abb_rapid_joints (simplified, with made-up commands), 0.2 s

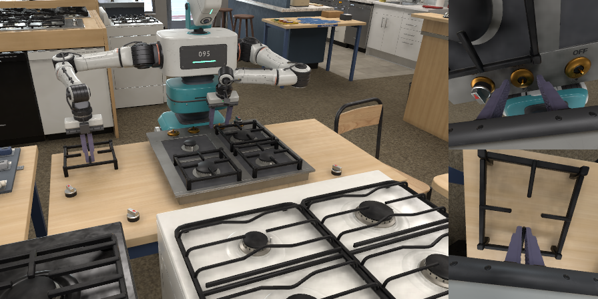R joints 110 104 -118 115 83 -85 12, 294 -501 840, -1 0 -100, -1 100 0, 8. L joints 80 23 -92 130 98 -86 -76, 181 56 865, -34 1 -94, -4 -100 0, 62. Torso joints 334. Base. Camera 1678 -459 1529, -84 30 -45, 33 94 2
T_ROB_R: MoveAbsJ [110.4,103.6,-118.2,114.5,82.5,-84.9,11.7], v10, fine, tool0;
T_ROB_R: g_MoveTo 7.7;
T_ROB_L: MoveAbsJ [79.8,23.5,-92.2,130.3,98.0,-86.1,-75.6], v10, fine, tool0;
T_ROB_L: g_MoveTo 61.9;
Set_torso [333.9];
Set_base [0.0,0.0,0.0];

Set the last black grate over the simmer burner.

T_ROB_R: MoveAbsJ [110.6,103.7,-117.7,114.7,82.7,-85.5,11.7], v10, fine, tool0;
T_ROB_R: g_MoveTo 0.0;
T_ROB_L: MoveAbsJ [80.1,23.6,-91.8,130.5,98.6,-86.4,-75.5], v20, fine, tool0;
T_ROB_L: g_MoveTo 62.3;
Set_base [-0.1,0.1,0.0];
